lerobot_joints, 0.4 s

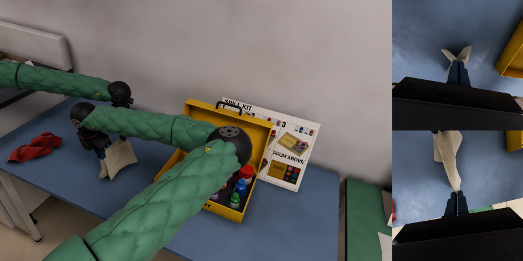R joints 94 21 -98 114 -99 83 -81, 644 93 909, 16 -1 -99, -8 -100 0, 4. L joints 95 35 -100 101 -86 83 -119, 774 87 907, -5 0 -100, -7 -100 0, 3. Torso joints 613. Base. Camera 84 -507 1634, 74 29 -61, 41 -91 6
{"right_j1.pos": 93.6, "right_j2.pos": 21.1, "right_j3.pos": -98.5, "right_j4.pos": 114.1, "right_j5.pos": -99.4, "right_j6.pos": 83.2, "right_j7.pos": -81.4, "right_grip.pos": 4, "left_j1.pos": 94.7, "left_j2.pos": 34.6, "left_j3.pos": -100.4, "left_j4.pos": 100.7, "left_j5.pos": -85.7, "left_j6.pos": 82.9, "left_j7.pos": -118.7, "left_grip.pos": 2, "t1.pos": 612.6, "forward.pos": 0.0, "left.pos": 0.0, "turn_left.pos": 0.0}

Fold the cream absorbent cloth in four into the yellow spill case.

{"right_j1.pos": 95.0, "right_j2.pos": 28.9, "right_j3.pos": -97.3, "right_j4.pos": 113.3, "right_j5.pos": -96.7, "right_j6.pos": 82.8, "right_j7.pos": -92.2, "right_grip.pos": 0, "left_j1.pos": 95.0, "left_j2.pos": 25.8, "left_j3.pos": -98.2, "left_j4.pos": 90.2, "left_j5.pos": -82.4, "left_j6.pos": 85.9, "left_j7.pos": -118.8, "left_grip.pos": 5, "t1.pos": 610.3, "forward.pos": -0.1, "left.pos": 0.1, "turn_left.pos": 0.0}
